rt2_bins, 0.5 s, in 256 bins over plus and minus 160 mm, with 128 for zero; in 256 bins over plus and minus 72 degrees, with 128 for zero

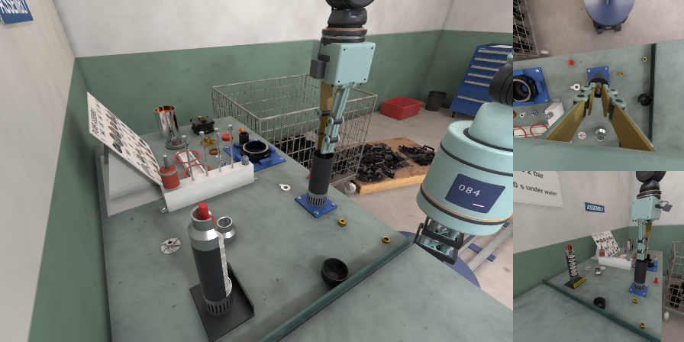R 552 -389 215, 0 0 -100, 57 82 0, 17. Base. Camera 1116 -163 508, -64 -53 -55, -63 78 -1

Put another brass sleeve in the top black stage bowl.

0 128 128 121 128 128 128 239 128 128 128
